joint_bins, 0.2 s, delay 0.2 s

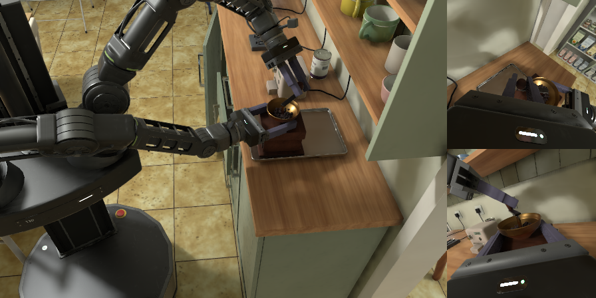R joints -69 104 14 42 152 32 2, 202 655 908, 4 100 -3, 100 -4 0, 86. L joints 74 16 -30 94 67 72 56, 193 721 970, 75 13 -65, 17 -99 0, 24. Torso joints 534. Camera 852 70 1692, -58 34 -74, 51 86 0

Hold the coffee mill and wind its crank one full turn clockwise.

128 128 128 128 128 128 128 178 117 118 133 144 127 111 129 42 128
